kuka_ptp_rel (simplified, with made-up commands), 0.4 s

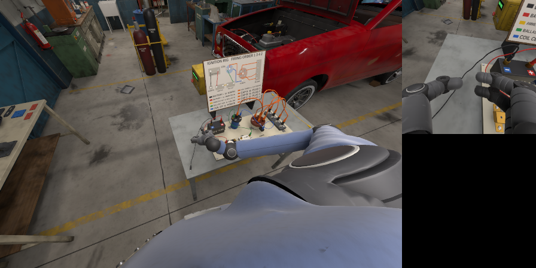R joints 24 59 -72 130 31 -69 141, 638 -278 971, 76 -7 -65, -5 -100 6, 23, tips 0 -23 159, 15 22 160, -15 22 160. Torso joints 913. Base. Camera 122 -40 1722, 56 -26 -79, -43 -90 0

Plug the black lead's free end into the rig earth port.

PTP_REL {A1 -10.59, A2 -6.03, A3 16.20, A4 1.14, A5 -15.56, A6 -9.68, A7 7.24}
GRIP(23.1)
SET_base({forward 0.1, left 0.0, turn_left 0.05})
